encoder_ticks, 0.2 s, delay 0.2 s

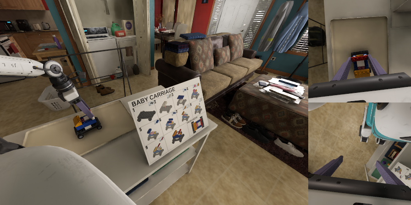R joints 114 52 -70 136 -51 104 -88, 242 -185 285, 0 0 -100, 0 100 0, 128. L joints 31 119 -58 101 -60 55 -35, 301 596 117, 20 -6 -98, -28 -96 0, 63. Torso joints 328. Base. Head 35 38. Camera 140 50 529, 65 45 -61, 57 -82 0
3340,2640,1247,3601,1463,3227,1045,128,2399,3398,1393,3193,1361,2669,1649,63,328,0,0,2048,2446,2480

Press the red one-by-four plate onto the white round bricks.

3340,2638,1247,3600,1464,3227,1046,128,2258,3326,1582,3144,1254,2826,1763,53,327,0,0,2048,2446,2480
